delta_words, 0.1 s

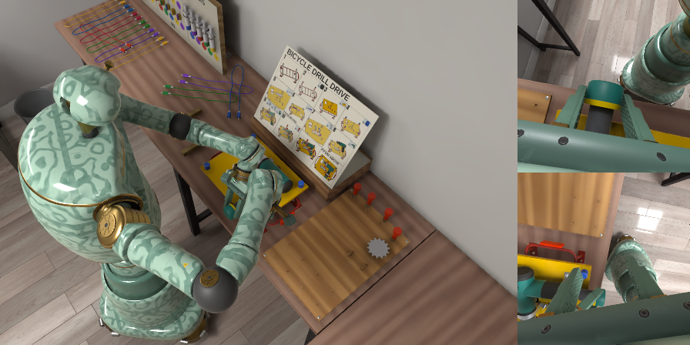R 13 1123 584, 0 100 0, -47 0 -88, 61. L -88 1240 699, -29 81 -51, -61 25 75, 46. Base. Camera 1349, 0 83 56, 100 0 0

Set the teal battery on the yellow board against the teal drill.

R right 0 L right 2 down 3 away 2 tipaway 0 close 10 B500500500
